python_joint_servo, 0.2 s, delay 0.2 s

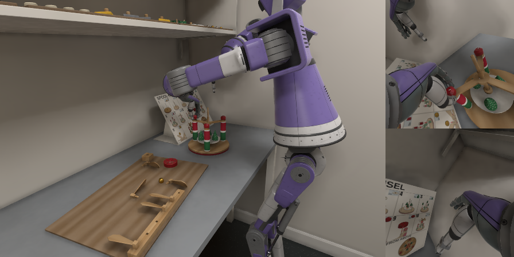R joints -52 141 43 120 46 -96 135, 490 -284 291, 27 -33 -91, 58 -70 42, 96, tips 15 -12 123, 21 106 124, 4 106 125, -13 107 122. L joints 83 22 -87 76 103 -54 -50, 471 -41 157, 0 -2 -100, 6 100 -2, 20, tips 16 -30 124, 24 -65 125, 6 -65 125, -10 -42 56. Torso joints 521. Base. Camera -171 945 501, 52 -79 -33, -84 -54 -4
right.servo_j([-0.901, 2.469, 0.745, 2.086, 0.795, -1.668, 2.362])
right.gripper.move(0.096)
right.move_thumb(0.015, -0.012, 0.123)
right.move_index(0.021, 0.106, 0.124)
right.move_middle(0.004, 0.106, 0.125)
right.move_ring(-0.013, 0.107, 0.122)
left.servo_j([1.449, 0.382, -1.519, 1.326, 1.790, -0.936, -0.871])
left.gripper.move(0.020)
left.move_thumb(0.016, -0.030, 0.124)
left.move_index(0.024, -0.065, 0.125)
left.move_middle(0.006, -0.065, 0.125)
left.move_ring(-0.010, -0.042, 0.056)
torso.move(0.521)
base.move(0.000, 0.000, 0.000)

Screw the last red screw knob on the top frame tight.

right.servo_j([-0.901, 2.470, 0.745, 2.088, 0.796, -1.670, 2.364])
left.servo_j([1.463, 0.108, -1.441, 0.833, 1.945, -1.453, -1.683])
left.gripper.move(0.005)
left.move_thumb(0.015, -0.043, 0.120)
left.move_index(0.023, -0.058, 0.123)
left.move_middle(0.006, -0.059, 0.123)
left.move_ring(-0.010, -0.043, 0.056)
